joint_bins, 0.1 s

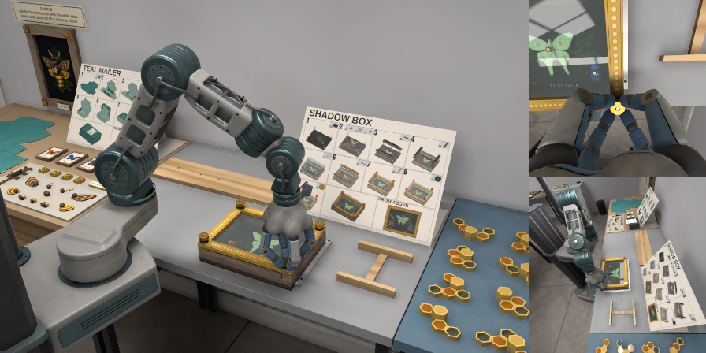R joints -22 85 24 109 0 47 60, 387 -272 81, 0 0 -100, -53 -84 0, 18, tips 0 -19 156, 18 0 157, 0 19 157, -19 0 157. Torso joints 576. Base. Camera -344 -940 846, 62 62 -48, 69 -72 -4

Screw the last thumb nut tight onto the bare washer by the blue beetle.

129 128 127 129 127 128 171 5 128 128 128 128 128 128 128 128 128 128 128 128 128 128 128 128
